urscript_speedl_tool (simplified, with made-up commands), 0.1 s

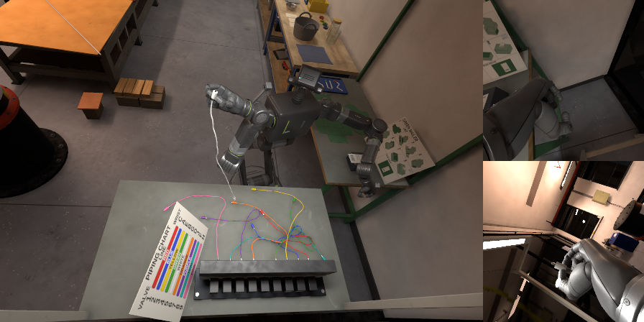R -23 441 525, -47 -43 -77, -79 -18 58, 2, tips 18 34 106, 18 57 108, 6 45 63, -10 43 55, -23 42 50. L 906 1093 570, -7 93 -36, -99 -12 -12, 14, tips 17 -27 106, 17 -68 108, 6 -44 74, -10 -41 66, -21 -39 60. Base. Camera 2057, 12 81 57, 99 -15 0

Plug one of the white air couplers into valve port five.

right: speedl(in_tool([-0.012, 0.004, 0.009, 0.00, 0.00, 0.00]), a=5)
right: rq_move(255)
right: set_thumb([0.000, 0.000, 0.000])
right: set_index([0.000, 0.000, 0.000])
right: set_middle([0.000, 0.000, 0.000])
right: set_ring([0.000, 0.000, 0.000])
right: set_little([0.000, 0.000, 0.000])
left: speedl(in_tool([0.004, 0.008, 0.000, 0.02, 0.00, 0.01]), a=5)
left: rq_move(217)
left: set_thumb([0.000, 0.000, 0.000])
left: set_index([0.000, 0.000, 0.000])
left: set_middle([0.000, 0.000, 0.000])
left: set_ring([0.000, 0.000, 0.000])
left: set_little([0.000, 0.000, 0.000])
set_base([-0.001, -0.005, 0.00])
